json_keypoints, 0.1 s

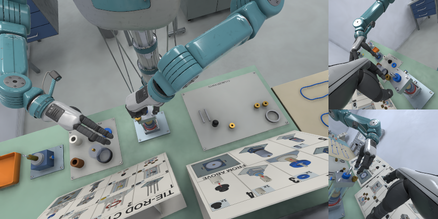R 524 -1 203, 4 47 -88, 44 78 44, 96, tips 15 -12 123, 21 106 124, 4 106 125. L 453 124 191, 0 1 -100, -29 96 0, 20, tips 15 -22 124, 15 -71 126, 6 -43 74. Base. Camera 658 256 669, -42 -15 -90, -14 99 -10
{"right": {"points": [518.8, -57.7, 309.1, 498.1, -46.8, 177.9, 549.5, 44.0, 228.6], "thumb": [15.1, -12.0, 123.1], "index": [21.2, 105.7, 124.2], "middle": [4.1, 106.2, 125.3]}, "left": {"points": [452.9, 122.9, 311.2, 447.3, 142.6, 191.3, 458.8, 104.5, 191.1], "thumb": [15.1, -22.4, 124.3], "index": [15.4, -71.0, 125.6], "middle": [6.1, -43.3, 74.3]}, "base": [0.0, 0.0, 0.000]}

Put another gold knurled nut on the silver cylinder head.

{"right": {"points": [518.7, -57.2, 309.3, 498.0, -46.5, 178.1, 549.4, 44.3, 228.7], "thumb": [15.0, -11.9, 123.1], "index": [21.2, 105.6, 124.3], "middle": [4.0, 106.1, 125.3]}, "left": {"points": [443.9, 169.1, 291.2, 437.2, 188.3, 171.3, 450.9, 151.1, 171.1], "thumb": [15.7, -22.6, 124.3], "index": [15.2, -71.1, 125.6], "middle": [5.7, -43.4, 73.9]}, "base": [-0.2, -0.1, 0.000]}
